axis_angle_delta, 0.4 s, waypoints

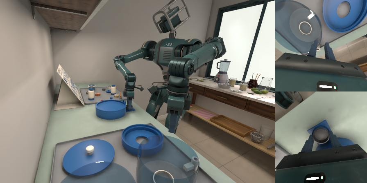R 411 7 30, -1 0 -100, 42 91 -1, 51. L 558 493 160, 0 0 -100, -82 -57 0, 25. Base. Camera 920 743 407, -59 -75 -28, -79 60 6

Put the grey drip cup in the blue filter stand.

right position: 0.0 0.0 -0.2; gripper: 4.1
left position: 0.0 0.0 0.0
base: 0.0 0.0 0.0
